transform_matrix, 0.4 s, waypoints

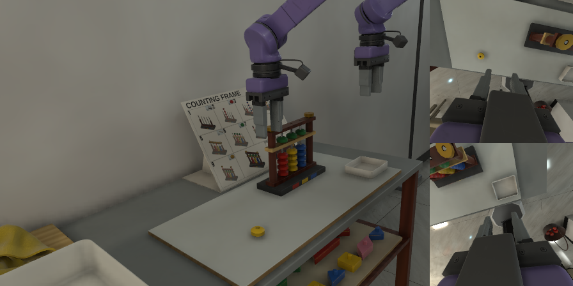R 418 -95 271, -1 0 -100, -25 -97 1, 44. L 540 261 237, 0 0 -100, -16 -99 0, 44. Base. Camera 106 978 466, 62 -73 -29, -78 -62 -8
right matrix: 0.968 -0.252 -0.010 0.418 -0.252 -0.968 -0.003 -0.095 -0.009 0.006 -1.000 0.271; gripper: 0.044
left matrix: 0.987 -0.160 -0.002 0.540 -0.160 -0.987 0.005 0.261 -0.003 -0.004 -1.000 0.237; gripper: 0.044
base: 0.000 0.000 0.000

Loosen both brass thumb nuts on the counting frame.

right matrix: 0.826 -0.564 -0.002 0.521 -0.564 -0.826 -0.001 -0.064 -0.001 0.002 -1.000 0.251
left matrix: 0.612 -0.791 0.000 0.564 -0.791 -0.612 0.004 0.215 -0.003 -0.003 -1.000 0.237
